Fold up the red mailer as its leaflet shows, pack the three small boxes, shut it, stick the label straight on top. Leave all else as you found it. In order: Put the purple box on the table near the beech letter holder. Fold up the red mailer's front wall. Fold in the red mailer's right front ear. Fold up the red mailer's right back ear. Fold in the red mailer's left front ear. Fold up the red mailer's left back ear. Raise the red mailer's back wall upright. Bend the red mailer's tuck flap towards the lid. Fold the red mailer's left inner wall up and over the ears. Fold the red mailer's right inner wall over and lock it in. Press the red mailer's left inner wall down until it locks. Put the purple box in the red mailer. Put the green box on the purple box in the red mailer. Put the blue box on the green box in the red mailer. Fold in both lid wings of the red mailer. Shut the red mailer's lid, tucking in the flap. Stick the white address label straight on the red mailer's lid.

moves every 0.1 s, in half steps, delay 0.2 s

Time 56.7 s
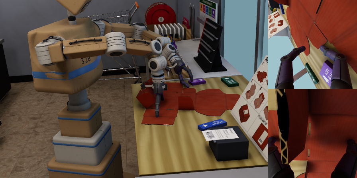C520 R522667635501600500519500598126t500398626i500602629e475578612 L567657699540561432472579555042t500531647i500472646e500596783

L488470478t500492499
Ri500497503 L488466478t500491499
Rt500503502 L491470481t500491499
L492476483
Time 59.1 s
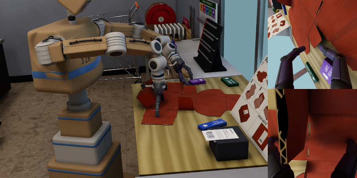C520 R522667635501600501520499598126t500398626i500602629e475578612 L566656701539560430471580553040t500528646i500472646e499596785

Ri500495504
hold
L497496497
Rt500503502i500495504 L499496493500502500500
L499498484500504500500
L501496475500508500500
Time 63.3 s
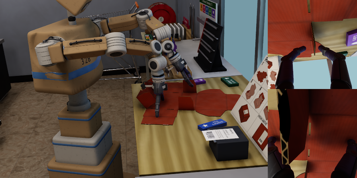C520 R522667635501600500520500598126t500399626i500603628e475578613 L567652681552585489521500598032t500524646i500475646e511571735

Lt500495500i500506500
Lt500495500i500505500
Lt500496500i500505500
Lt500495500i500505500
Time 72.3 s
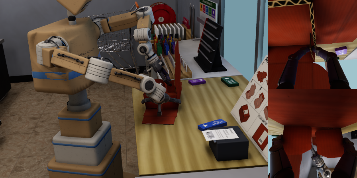C520 R524658635514554583401500517126t500416639i500591636e460592567 L539653687552584488521500598000t500506645i500492646e511568740

Rt500510505
Rt500511505i500486506
Rt500512505i500486506 Lt500490495i500517492
Rt500512505i500485506 Lt500496498i500507497
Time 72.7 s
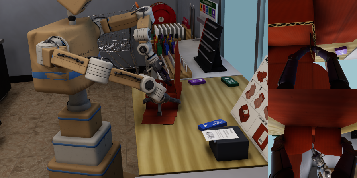C520 R525658635515554583402500517126t500419641i500586638e460592567 L539653687552584488521500598000t500506645i500492646e511568740

R497500506500500500500t500513505i500483507 L497500503t500501500i500499500
Rt500514506i500482508 L498484504t500503500i500497500e496480496
Rt500515506i500480508 L498464504500498503500t500505500i500495500e490458498
Rt500515506i500479509 L501436507494498503500t500517500i500485500e488448525
R494500503t500516506i500477509 L499422514484502507500t500523500i500481500e486456565
Rt500517506i500475509 L499424528467512514500t500518500e485492642
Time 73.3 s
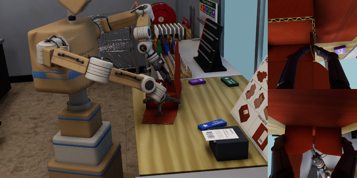C520 R525658635515554583402500517126t500420642i500587637e460592567 L539648687551585488521501598006t500510646i500488646e510561742

Rt500518507i500474510 L500442541448522521500t500508500
Rt500519507i500473510 L502452552435528525500
Rt500520507i500471510 L502458552430530524500
Rt500521507i500469511 L502460552428532523500
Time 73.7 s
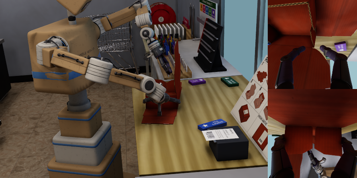C520 R525658635515554583402500518126t500420642i500586638e460592567 L539634692539583461528530591043t500531646i500471647e503565778

Rt500522507i500468511 L504460551428530523500
Rt500523507i500466511 L508458541432522530500
Rt500524507i500465511 L513458529441510539500
Rt500524507i500463511 L520454506451496551500
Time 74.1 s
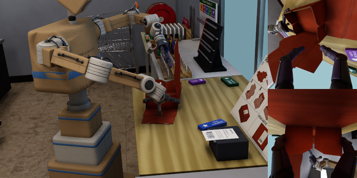C520 R525658635515554583402500518126t500420642i500586638e460592567 L539625702514557419535573558044t500530646i500470646e488579799

Rt500525507i500461511 L523454489465482562500
L526450478472476570500e518516484
Rt500527507i500458511 L526448475473474574500e518516484
Rt500528507i500457511 L526448475472474573500e512518486
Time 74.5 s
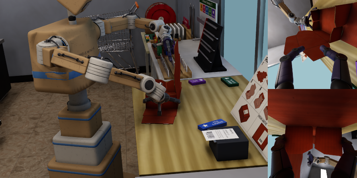C520 R525658636515554583402500518126t500421642i500586638e460592567 L543615702503532405499595532044t500530646i500470646e490583798

L525448474473472571500e512516489
L524450473475474570500
L520454468478476564500
L511462459483482549500
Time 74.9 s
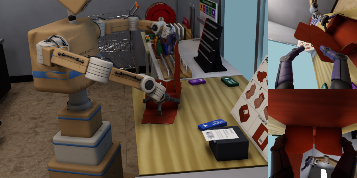C520 R525658636515554583402500517126t500421642i500586638e460592567 L549605697508517402447584510044t500530646i500470646e491586796

Rt500528508i500456512 L500476448489488529500
L492488442494494514500
L488494440
L488498451500500500500
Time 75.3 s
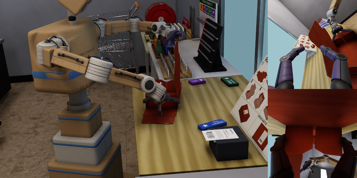C520 R525658636515554583402500517126t500421642i500586638e460592567 L552598688515510402424565495044t500530646i500470646e495589793

L489498464
L494496481
hold
hold
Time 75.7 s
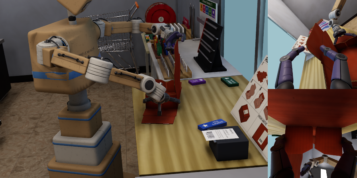C520 R525658636515554583402500517126t500421642i500586638e460592567 L550598679515509402423564494044t500530646i500470646e497589789

hold
Rt500530508i500453511 L496498501502502487500t500490500i500510500
Rt500532508i500451511 L496498501504502472500t500492498i500511497
Ri500450511 L497498503507504455500t500497500i500504500
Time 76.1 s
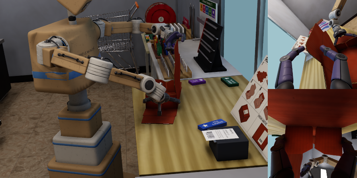C520 R525658636515554583402500517126t500421642i500586638e460592567 L550598679515509402425566495041t500528646i500471647e497589789

L497498506509506442500t500497500i500504500
L500498506509508439500t500489497i500515496
L503500503509506442500t500497501i500503501e504486496
L507504499511506438500t500491497i500514496
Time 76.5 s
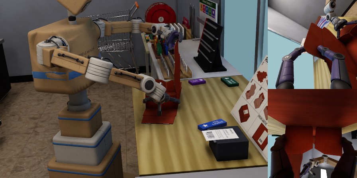C520 R525658636515554583402500517126t500421642i500586638e460592567 L550598680515509401454589501023t500520645i500481645e497589790

L513510499510506431500t500489496i500516494
L520518495511506427500t500490497i500514495
L528528495513506423500t500494498i500510497
L533536494513506423500t500496499i500506499
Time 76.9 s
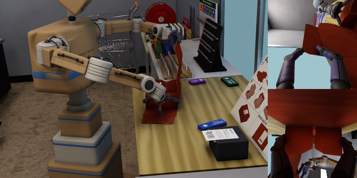C520 R525658636515554583402500517126t500421642i500586638e460592567 L553600679514509401500600509019t500518645i500482645e499587788

L534542493512506428500t500498499i500505499
L534546493512504434500t500499499i500503500
L534548493512504437500i500502500
L530548491511504441500t500500499
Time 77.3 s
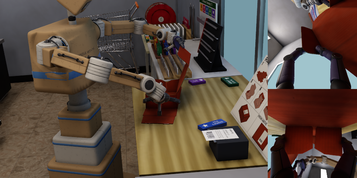C520 R525658636515554583402500517126t500421642i500586638e460592567 L560608678513508401549586514020t500518646i500481645e502589782

L526544492510502444500t500501500i500502500
L519534494507502455500t500498500i500504500
L510520496504500475500t500495499i500507499
L496496498500498506500
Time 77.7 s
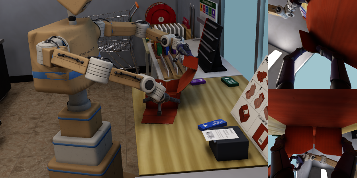C520 R525658636515554583402500518126t500421642i500586638e460592567 L566617677514509401578560516021t500520646i500482645e505593775

L482470501496496534500t500497498i500504499e494480517
L467452503492494556500t500498499i500502500
L463446504489492570500i500501500
L464450506489492576500t500499500i500500501
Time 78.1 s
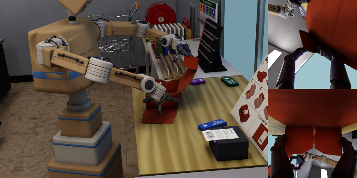C520 R525658636515554583402500518126t500421642i500586638e460592567 L563613678514509401565574516019t500519646i500483645e504590779

L470458506489494576500
L480470508490494575500
L488480517490494572500t500501500i500499500
L498488542491496555500t500502500i500497500
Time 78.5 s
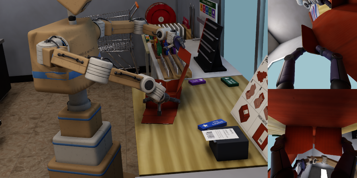C520 R525658636515554583402500518126t500421642i500586638e460592567 L557604679515510402515598512019t500518646i500483646e501589785

L505496570494496544500
R497498497500500506500 L503510585500494538500
R499494490502500511500 L491526585510490537500e467482541
R502490485504500519500 L476548574520488545500
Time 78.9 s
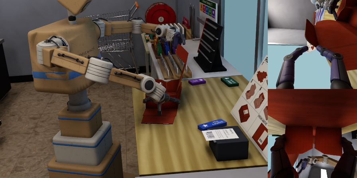C520 R525658636515554583402499518126t500421642i500586638e460592567 L558604692515511402480598508023t500520646i500480646e496589791

R504486477505500526500 L465566565528484551500
R504484475506500530500 L458576558532482555500
R504484475506500530500 L456576555533482556500
R502488479505500526500 L456578555535482558500
